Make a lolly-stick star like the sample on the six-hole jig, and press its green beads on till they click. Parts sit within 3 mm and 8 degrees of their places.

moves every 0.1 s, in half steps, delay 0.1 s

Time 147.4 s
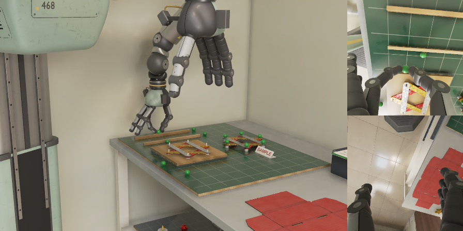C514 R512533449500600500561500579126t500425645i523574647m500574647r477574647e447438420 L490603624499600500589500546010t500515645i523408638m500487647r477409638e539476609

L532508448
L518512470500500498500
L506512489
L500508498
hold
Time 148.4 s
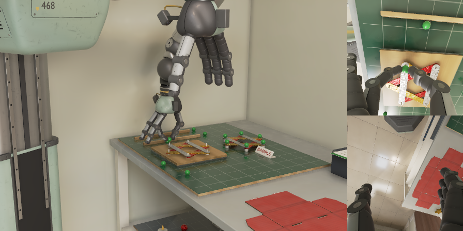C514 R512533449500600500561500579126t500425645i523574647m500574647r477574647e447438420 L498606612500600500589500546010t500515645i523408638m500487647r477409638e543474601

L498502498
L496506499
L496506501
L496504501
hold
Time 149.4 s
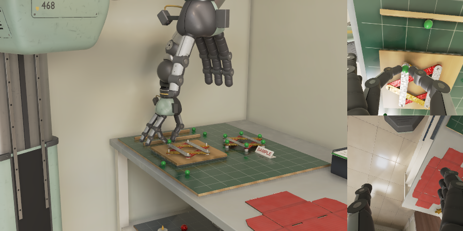C514 R512533449500600500561500579126t500425645i523574647m500574647r477574647e447438420 L498608611500600500589500546010t500515645i523408638m500487647r477409638e543475602

hold
Lt500501500m500499500
Lt500502500m500499500
Lt500505500i500499500m500495500r500499500
L498494502t500501500i500496497m500498500r500496497
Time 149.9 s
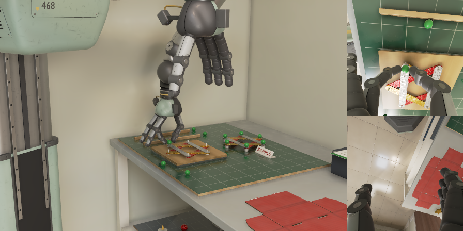C514 R512533449500600500561500579126t500425645i523574647m500574647r477574647e447438420 L498609612500600500589500546014t500517645i523408638m500485647r477409638e542475602

L496484511t500504500i500493495m500496500r500493494
L495476524i500492494m500497499r500492494
L494474548i500492493r500492494
L492480571i500494495r500495496
L492498581m500499500r500498498
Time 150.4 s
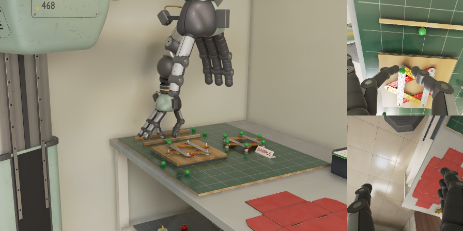C514 R512533449500600500561500579126t500425645i523574647m500574647r477574647e447438420 L498604617500600500588500547022t500521645i523401632m500481647r477400632e542473602

L491516577i500498498r500499499
L492522559r500497497
L495520536
L497510515i500497497
Li500497498
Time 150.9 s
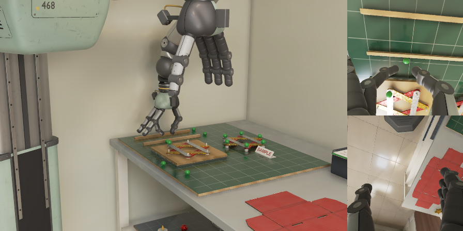C514 R512533449500600500561500579126t500425645i523574647m500574647r477574647e447438420 L497608634500600500589500547024t500522645i523400632m500480646r477400631e537477612

hold
Li500497497
L498502500i500499499
L498510498
L498520498
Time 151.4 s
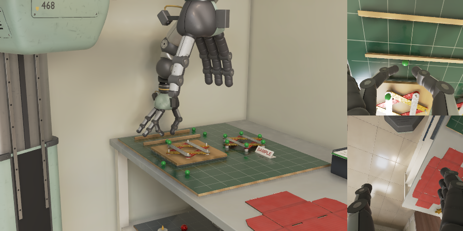C514 R512533449500600500561500579126t500425645i523574647m500574647r477574647e447438420 L497609635500600500589500547024t500522645i523398629m500480646r477400631e537477613

L498526500
L498526498t500498500m500501500r500497498e483504526
L498518498t500495500m500505500e481496528
L496508499e487496517
L496502501t500495500m500505500e495498507
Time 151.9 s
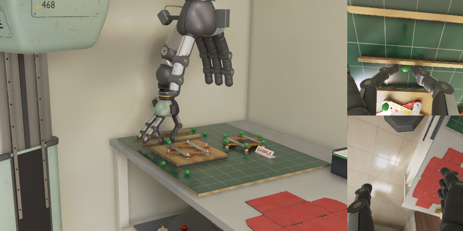C514 R512533449500600500561500579126t500425645i523574647m500574647r477574647e447438420 L497615635500600500589500546020t500520645i523398629m500482647r477398630e532479620

Lt500495500m500505500
Lt500495500m500505500
Lt500495500m500505500
Lt500498499m500504499r500501501
Lt500497498i500504504m500505497r500505504
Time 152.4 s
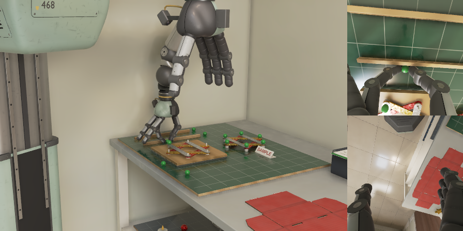C514 R512533449500600500561500579126t500425645i523574647m500574647r477574647e447438420 L497615635500600500589500546011t500515646i523398629m500486647r477397629e532478620

Li500506505r500506505
Lt500495499i500506505m500507498r500506505
L498492498t500495499m500506499r500506504
L498486498i500504503r500506504e501490496
L498480498e505486493
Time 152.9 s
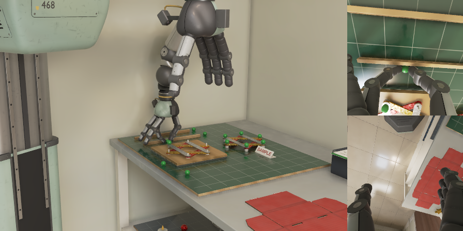C514 R512533449500600500561500579126t500425645i523574647m500574647r477574647e447438420 L497615635500600500589500546010t500515645i523403634m500487647r477404635e533478620

L498478498
L498484500i500503502m500507497
hold
hold
hold
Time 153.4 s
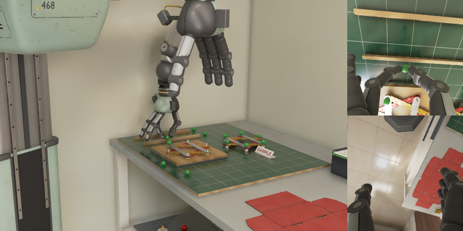C514 R512533449500600500561500579126t500425645i523574647m500574647r477574647e447438420 L497611635500600500589500546009t500514645i523407637m500487647r477408637e534476618

hold
hold
L496500499
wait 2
L498498498
hold
L500496498500498500500
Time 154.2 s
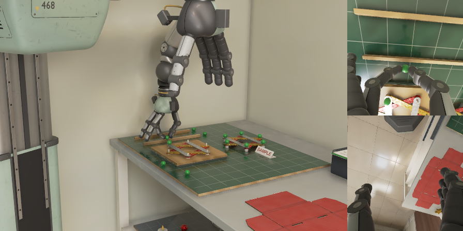C514 R512533449500600500561500579126t500425645i523574647m500574647r477574647e447438420 L497611635500600500589500547009t500515645i523408637m500487647r477408637e534476618

L509486492500492500500
L519474484500484500500
L540462467500478500500
L560458453500472500500
L573472446500470500500
